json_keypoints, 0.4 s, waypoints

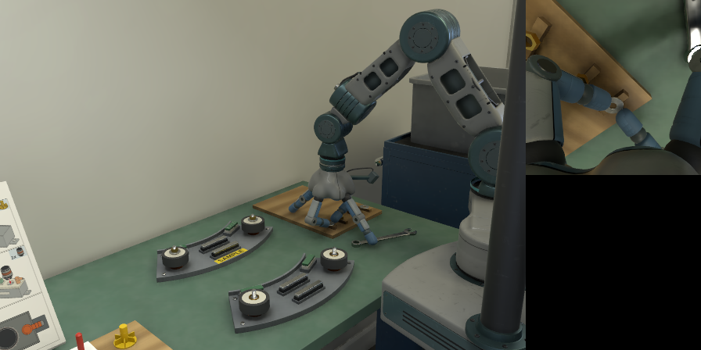R 498 21 6, 4 1 -100, -20 98 0, 15, tips 0 -16 128, 124 0 138, 0 17 129, -124 0 138. Camera -448 787 582, 80 -49 -34, -53 -85 -4
{"arm": {"points": [493.9, 20.2, 125.8, 501.6, 3.9, 5.9, 494.7, 37.9, 5.8], "thumb": [0.0, -16.3, 128.2], "index": [123.8, 0.0, 138.4], "middle": [0.0, 17.4, 128.8], "ring": [-123.7, 0.0, 138.5]}}

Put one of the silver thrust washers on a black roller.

{"arm": {"points": [492.6, 22.8, 169.6, 498.4, 13.7, 49.6, 494.4, 33.3, 49.6], "thumb": [0.0, -13.8, 125.9], "index": [112.0, 0.0, 147.5], "middle": [0.0, 13.0, 124.3], "ring": [-112.3, 0.0, 147.4]}}
